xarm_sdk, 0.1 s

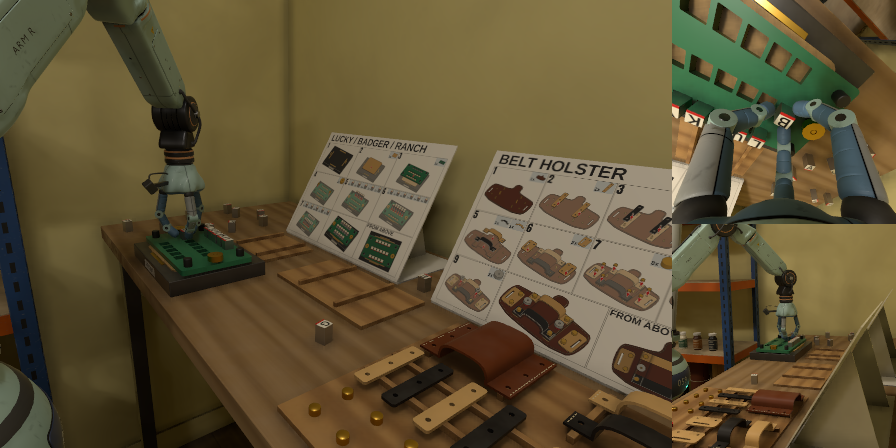R 393 326 61, 1 1 -100, 9 100 1, 25, tips 0 -20 146, 18 10 147, -18 10 146. Base. Camera 1 -541 337, 68 68 -27, 71 -70 3
arm.set_servo_cartesian([392.6, 325.7, 61.3, 179.6, 0.4, 174.7])
arm.set_gripper_position(149)
arm.move_thumb(0.0, -20.1, 146.3)
arm.move_index(18.2, 9.9, 146.8)
arm.move_middle(-17.9, 10.3, 146.5)
base.move(0.0, 0.0, 0.0)

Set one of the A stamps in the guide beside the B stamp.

arm.set_servo_cartesian([392.6, 325.7, 66.9, 179.6, 0.4, 174.7])
arm.set_gripper_position(151)
arm.move_thumb(0.0, -20.6, 146.8)
arm.move_index(18.3, 10.1, 146.8)
arm.move_middle(-17.2, 10.0, 146.5)
base.move(0.1, 0.0, 0.0)
